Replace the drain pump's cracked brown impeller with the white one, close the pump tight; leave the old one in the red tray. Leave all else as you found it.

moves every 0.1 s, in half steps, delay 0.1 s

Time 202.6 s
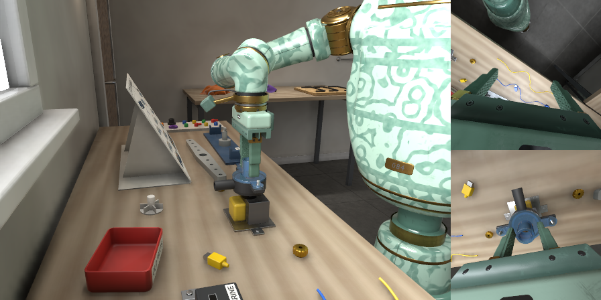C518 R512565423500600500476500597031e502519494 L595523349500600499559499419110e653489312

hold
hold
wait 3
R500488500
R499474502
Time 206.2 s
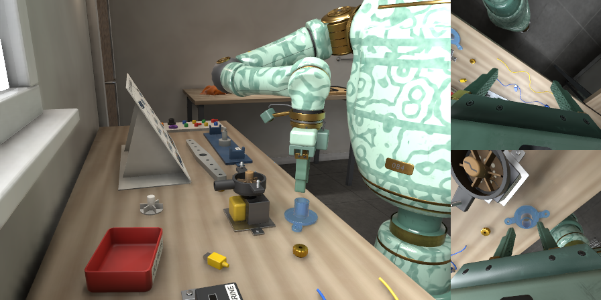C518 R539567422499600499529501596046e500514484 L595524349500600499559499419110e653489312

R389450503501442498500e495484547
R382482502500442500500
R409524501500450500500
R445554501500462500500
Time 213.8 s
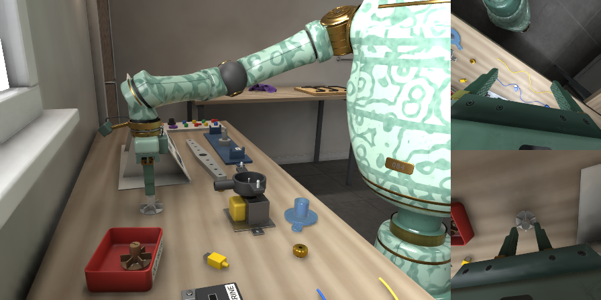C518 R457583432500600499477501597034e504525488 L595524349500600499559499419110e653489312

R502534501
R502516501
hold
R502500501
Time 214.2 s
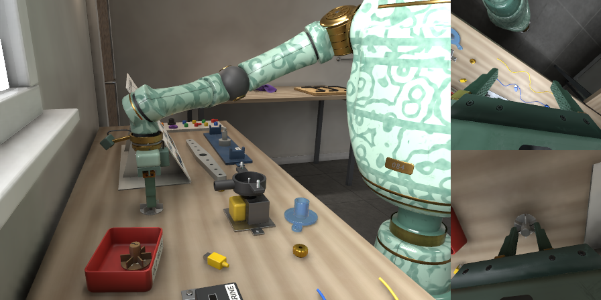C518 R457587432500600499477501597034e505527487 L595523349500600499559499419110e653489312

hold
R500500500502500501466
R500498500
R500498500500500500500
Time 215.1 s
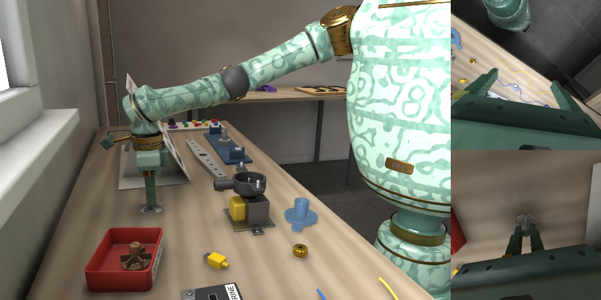C518 R457587432500600500477500597016e504526488 L595524349500600499559499419110e653489312

R537432496
R564422491
R587424486
R602432483
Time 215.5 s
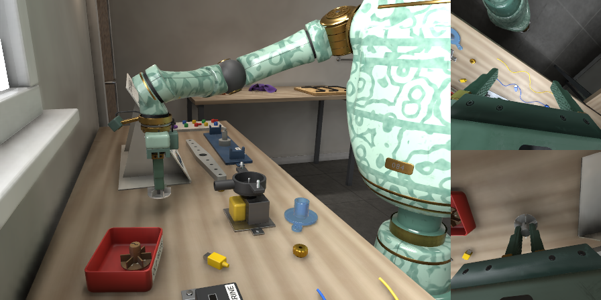C518 R467573431499600499477500597016e502520495 L595523349500600499559499419110e653489312

R609440483
R609440483
R610440482
R610446482
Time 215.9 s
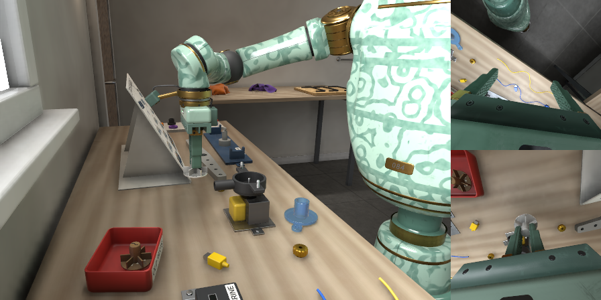C518 R489560427499600499477500597016e500514498 L595524349500600499559499419110e653489312

R610466482
R604492484
R569526489
R529548496
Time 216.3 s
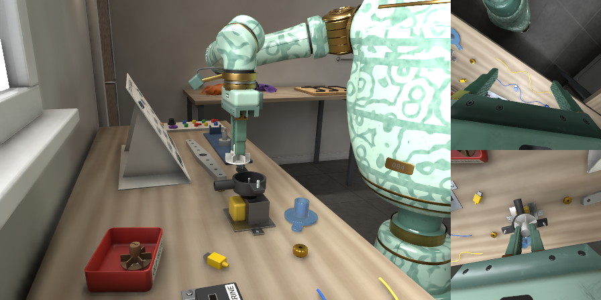C518 R511555423499600499477500597016e500512494 L595524349500600499559499419110e653489312

R506538499
R500514500
hold
hold
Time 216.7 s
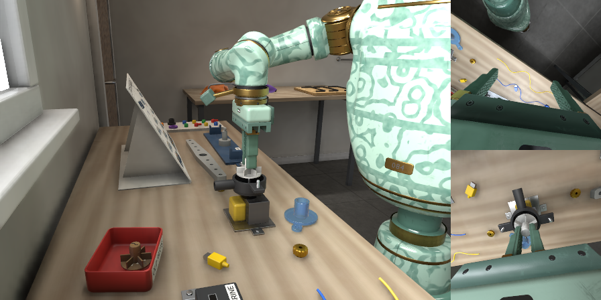C518 R512562423500600500477500597016e500515494 L595523349500600499559499419110e653489312

R502508501
R502514501
R502512501
R503506500
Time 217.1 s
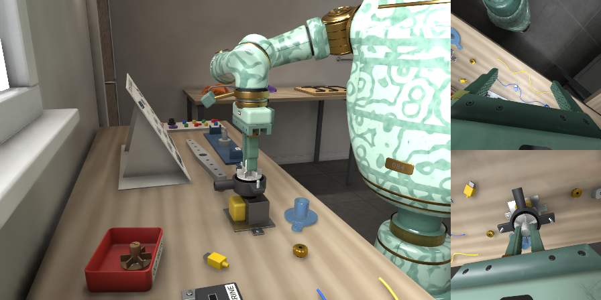C518 R512564423500600500477500597016e501517494 L595524349500600499559499419110e653489312

R500504500
R499504502
hold
R498504499
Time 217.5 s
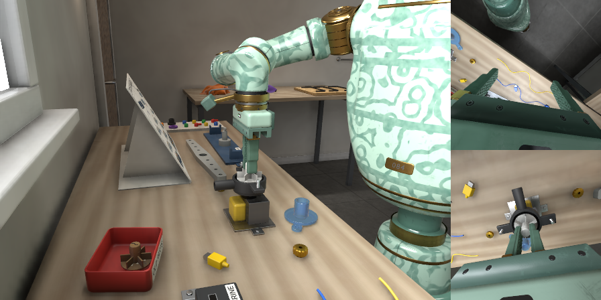C518 R512564423500600499477501597016e501517494 L595523349500600499559500419110e653489312

hold
R500506500
R500512500
R500520500
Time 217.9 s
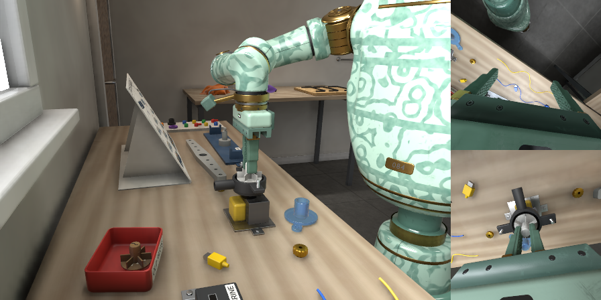C518 R512564423500600500477500597016e501517494 L595523349500600499559500419110e653489312

R500526500
R500526500
R502526501
R502526501
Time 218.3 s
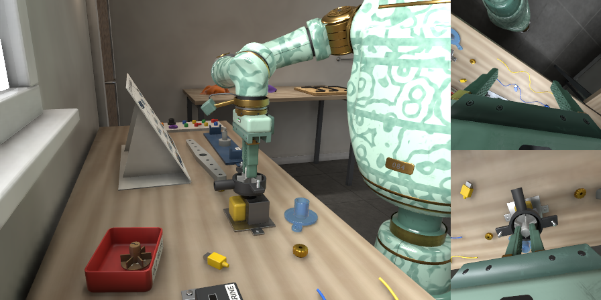C518 R512567423500600500477500597016e502519494 L595524349500600499559500419110e653489312

R500528500
R500526500
R502526501
hold
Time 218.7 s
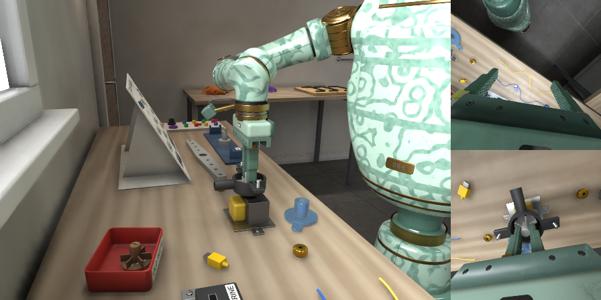C518 R512569423499600499477501597016e502520494 L595523350500600499559500419110e653489312

hold
R502510501
R502498501
R502494501501498498500
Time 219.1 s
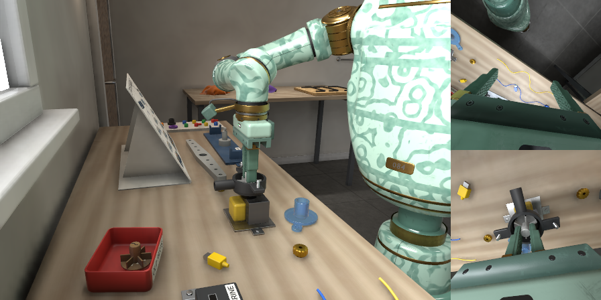C518 R512569423499600499477500597016e502520494 L595524349500600499559500419110e653489312

hold
hold
hold
hold
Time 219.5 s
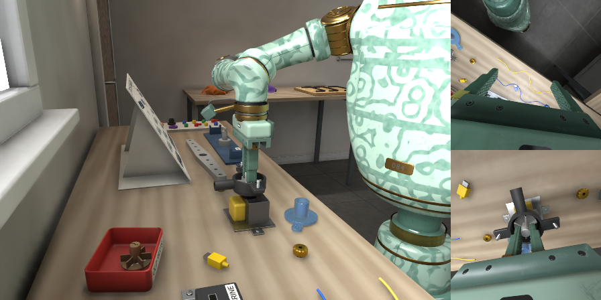C518 R512569423500600500476500597016e502520494 L595523349500600499559499419110e653489312

R500494500500500500512
hold
hold
hold
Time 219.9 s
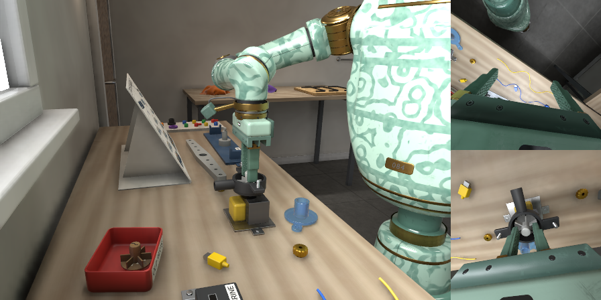C518 R512569423500600500476500597028e502520494 L595523349500600499559500419110e653489312

R502496501
R504470501500502500500
R513448500500508500500
R550470499500526500500
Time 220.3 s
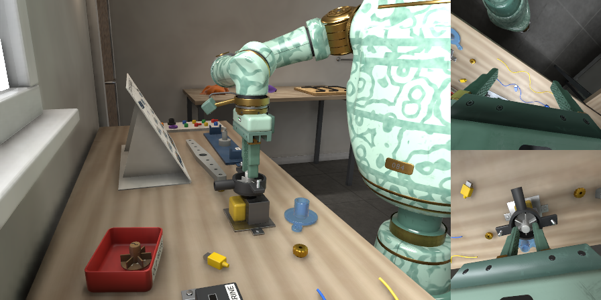C518 R513563423500600499479500598028e501516493 L595523349500600499559499419110e653489312

R590510501503542500500e500504474
R608546500503550500500
R604564499500552500522
R582566500498554499500
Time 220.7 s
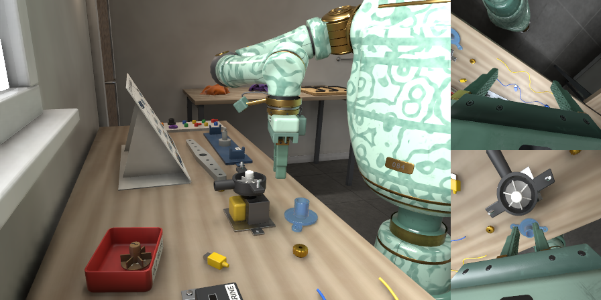C518 R533570422499600500512500599046e502520487 L595524349500600499559499419110e653489312

R556556501498550499500
R528532500501532498500
R510510500
hold
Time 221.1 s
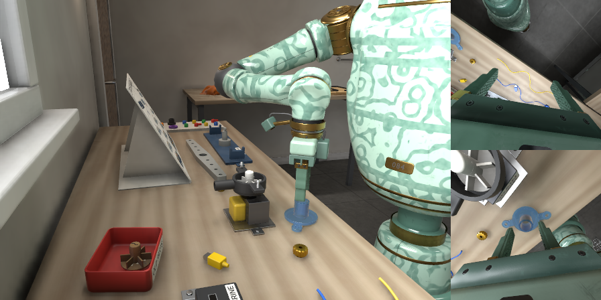C518 R541578422500600500536500593050e504524484 L595523349500600499559499419110e653489312

hold
R502524501
R502548501500498500500
R500550500
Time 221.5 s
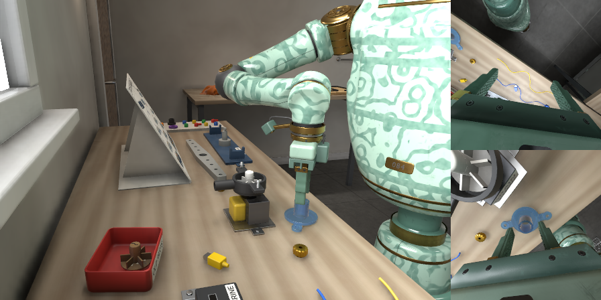C518 R541583422500600501535499594050e505528485 L595524349500600499559500419110e653489312

R500536500
R503518500
R502506501
R500500500
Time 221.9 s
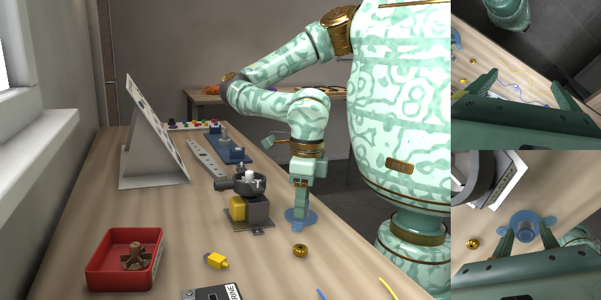C518 R541588422500600501535499594050e507531485 L595523349500600499559500419110e653489312

hold
R500498500499500502460
R500498500499500502460
R502500501500500500460
R502500501500500500490
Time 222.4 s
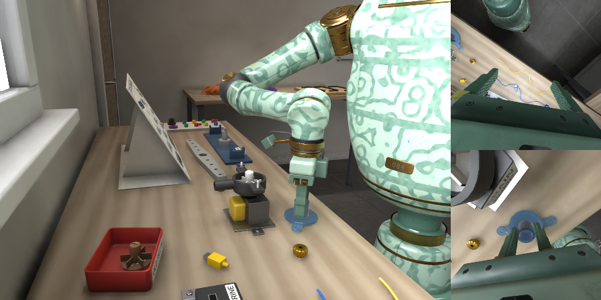C518 R541588422500600500535500594031e507531486 L595523349500600499559500419110e653489312

R502500501500500500490
R502500501500500500490
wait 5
R499480502
R499456502e488480496
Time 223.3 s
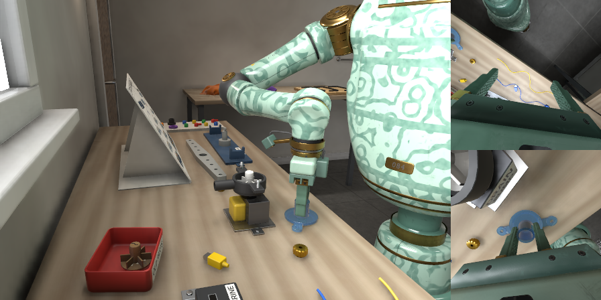C518 R541588422500600500535500594031e506530485 L595524349500600499559500419110e653489312

R500428500
R498406499501498498500
R483394499501484498500
R463396501500470500500
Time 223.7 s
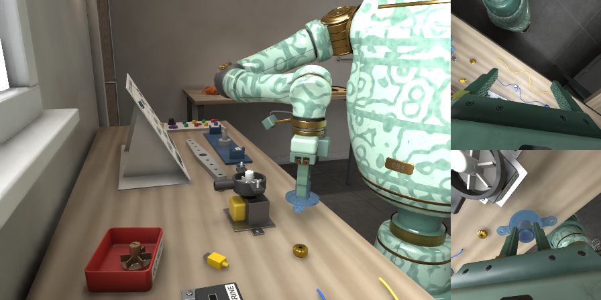C518 R540571422500600500533500594031e501518483 L595523349500600499559499419110e653489312

R436414502500460500500
R411434502500452500500
R396460501500450500500e498492540
R398482502500452500500e503512531
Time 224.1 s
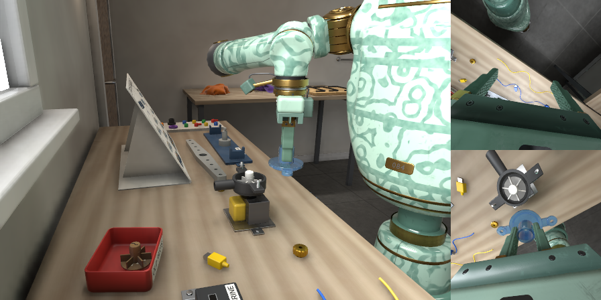C518 R525555422500600500503500600031e499510490 L595523349500600499559500419110e653489312

R428516503500460500500
R460538501499470502500
R484532500500484503500
R497512500
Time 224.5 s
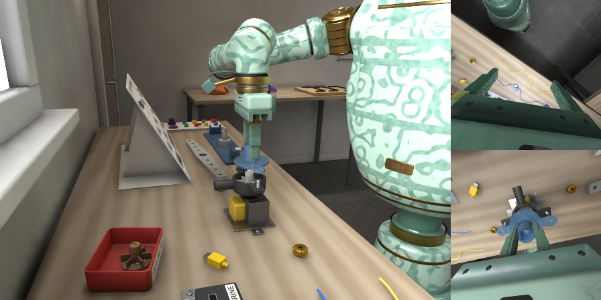C518 R512558423501600500477500597031e500515493 L595524349500600499559500419110e653489312

hold
hold
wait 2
R503502500499498502500
R501506498
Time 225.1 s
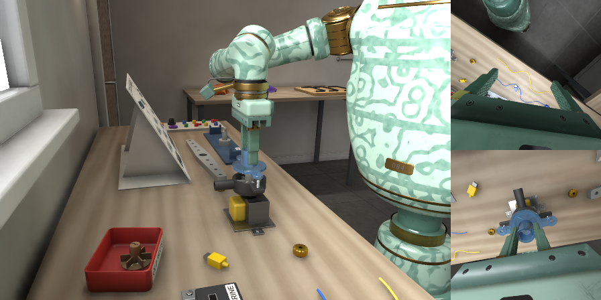C518 R512559423500600500476500597031e500516493 L595524349500600499559499419110e653489312

R501510498
R500510500
R502512501
R502512501
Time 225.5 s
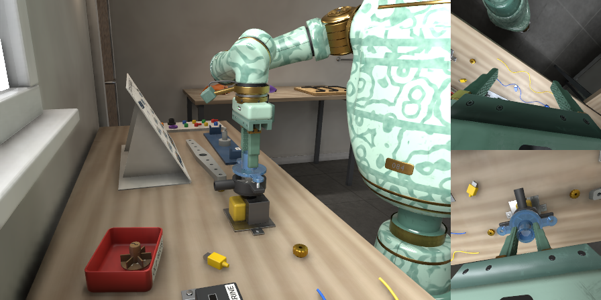C518 R512561423500600500475500597031e501517493 L595524349500600499559499419110e653489312

R500510500
R500510500
R502510501
R502510501
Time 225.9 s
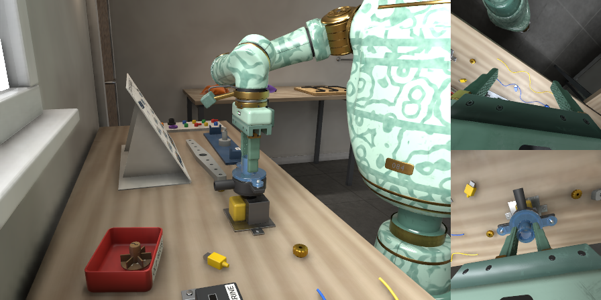C518 R512564423500600500475500597031e502519493 L595524349500600499559500419110e653489312

R500506500
hold
hold
hold
R502502501501500498515
